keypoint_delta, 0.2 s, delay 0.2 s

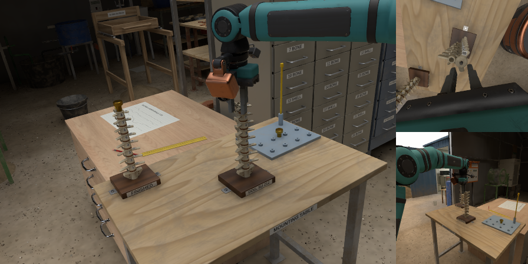R 72 353 859, 0 100 0, 86 0 -52, 26. Camera 605, -4 43 90, 99 10 0

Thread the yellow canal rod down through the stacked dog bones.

R519453530506499509508499513
